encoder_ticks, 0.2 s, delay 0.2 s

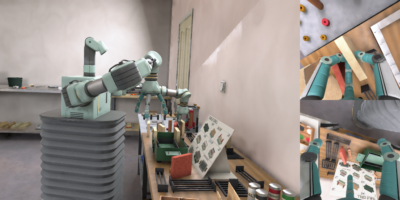R joints 109 37 -80 119 -110 125 132, 384 -139 311, 0 0 -100, 0 100 0, 142, tips 0 -82 147, 71 41 147, -71 41 147. L joints 87 56 -96 38 -129 99 -33, 508 682 100, -7 25 -97, 97 25 0, 13, tips 0 21 146, 5 -9 142, -7 -9 142. Torso joints 355. Base. Camera 570 -1323 517, -15 98 -12, 99 16 4
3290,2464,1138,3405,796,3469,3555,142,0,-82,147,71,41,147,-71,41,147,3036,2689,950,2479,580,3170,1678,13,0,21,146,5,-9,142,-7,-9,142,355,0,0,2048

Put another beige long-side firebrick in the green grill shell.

3290,2465,1138,3405,796,3469,3555,142,0,-82,147,71,41,147,-71,41,147,3064,2693,939,2488,569,3195,1668,0,0,-6,131,-1,11,132,1,10,132,355,0,0,2048
